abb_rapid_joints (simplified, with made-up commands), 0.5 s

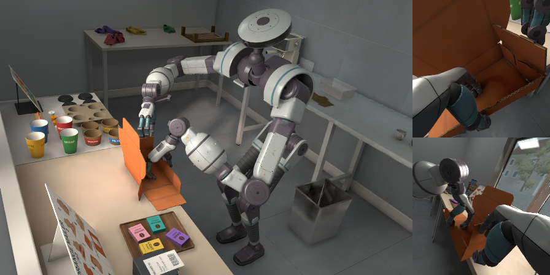R joints 64 68 -46 125 79 -33 2, 614 -162 874, 11 39 -91, 68 64 36, 48, tips 21 24 154, 29 91 154, 6 92 155. L joints 61 20 -40 118 19 -107 47, 632 23 781, -20 -1 -98, -98 0 20, 61, tips 21 -18 154, 29 -100 154, 6 -98 154. Torso joints 386. Base. Camera 1297 1310 1784, -50 -72 -48, -85 52 11
T_ROB_R: MoveAbsJ [63.6,68.3,-46.0,124.8,78.9,-33.0,1.8], v10, fine, tool0;
T_ROB_R: g_MoveTo 47.7;
T_ROB_R: Set_thumb [21.4,23.8,153.6];
T_ROB_R: Set_index [29.1,91.4,154.4];
T_ROB_R: Set_middle [5.6,92.3,154.6];
T_ROB_L: MoveAbsJ [60.5,20.0,-40.3,117.7,19.4,-106.6,47.1], v10, fine, tool0;
T_ROB_L: g_MoveTo 60.9;
T_ROB_L: Set_thumb [21.2,-17.5,153.7];
T_ROB_L: Set_index [28.9,-99.6,154.1];
T_ROB_L: Set_middle [5.8,-98.0,154.1];
Set_torso [386.4];
Set_base [0.0,0.0,0.0];

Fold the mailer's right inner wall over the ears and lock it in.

T_ROB_R: MoveAbsJ [66.5,62.4,-48.4,119.2,92.0,-34.7,-31.6], v80, fine, tool0;
T_ROB_R: g_MoveTo 48.3;
T_ROB_R: Set_thumb [21.3,23.9,153.7];
T_ROB_R: Set_index [30.1,93.4,154.4];
T_ROB_R: Set_middle [6.0,91.9,154.4];
T_ROB_L: MoveAbsJ [60.3,19.8,-40.6,116.1,20.6,-107.0,46.4], v20, fine, tool0;
T_ROB_L: g_MoveTo 60.4;
T_ROB_L: Set_thumb [21.1,-18.5,153.7];
T_ROB_L: Set_index [29.8,-100.6,154.9];
T_ROB_L: Set_middle [5.7,-97.9,154.1];
Set_torso [387.5];
Set_base [0.1,0.0,0.0];
